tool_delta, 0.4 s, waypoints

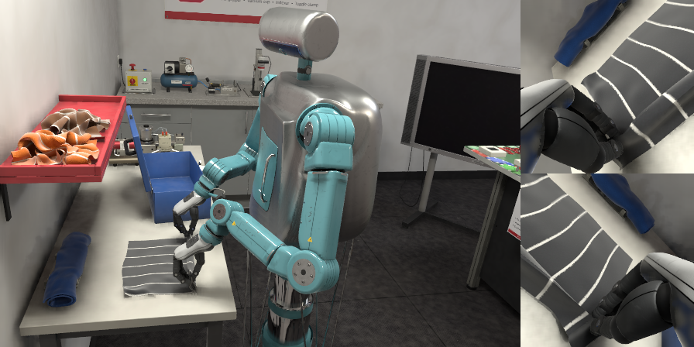R -189 729 1275, 6 100 1, -98 6 -20, 0, tips 13 37 125, 20 50 125, 5 50 126. L -143 729 1030, 7 100 1, 98 -7 17, 0, tips 16 -41 122, 21 -54 125, 4 -52 123. Base. Camera 768, 2 37 93, 100 -6 0

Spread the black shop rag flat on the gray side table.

R500505518493499500500t504523491i499484493m500493496 L500495519507500499500t502487495i499510495m500502499
